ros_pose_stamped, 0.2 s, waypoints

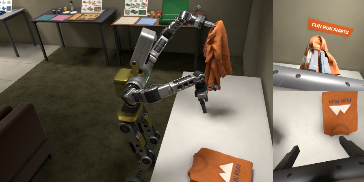R 544 -200 1179, 25 0 -97, 0 -100 0, 110. L 538 179 1545, 97 -8 -24, -8 -100 1, 5. Base. Camera 573 -1414 2133, -30 77 -57, 95 31 -9
right_pose: {position: {x: 0.5442, y: -0.2004, z: 1.1794}, orientation: {x: 0.992, y: 0.002, z: 0.125, w: 0.002}}
right_gripper: {position: 0.1100}
left_pose: {position: {x: 0.5376, y: 0.1791, z: 1.5451}, orientation: {x: 0.786, y: -0.031, z: 0.617, w: 0.029}}
left_gripper: {position: 0.0050}
base: {forward: 0.0000, left: 0.0000, turn_left: 0.000}

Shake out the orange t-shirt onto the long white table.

right_pose: {position: {x: 0.5442, y: -0.2004, z: 1.1994}, orientation: {x: 0.992, y: 0.002, z: 0.126, w: 0.001}}
left_pose: {position: {x: 0.5376, y: 0.1790, z: 1.5661}, orientation: {x: 0.785, y: -0.030, z: 0.618, w: 0.029}}
left_gripper: {position: 0.0000}
base: {forward: -0.0002, left: 0.0000, turn_left: 0.000}
